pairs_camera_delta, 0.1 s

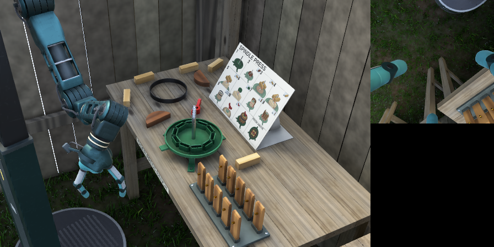R -250 182 1360, -1 78 63, 78 -39 49, 110, tips 0 -47 152, 62 36 153, -62 36 153. Base. Camera 1302, 1 -78 -63

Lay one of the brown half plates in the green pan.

position x=+1 y=+0 z=+0 thumb thumb_x=+0 thumb_y=+0 thumb_z=+0 index index_x=+0 index_y=+0 index_z=+0 middle middle_x=+0 middle_y=+0 middle_z=+0 | base forward=+0 left=+0 turn_left=+3.7
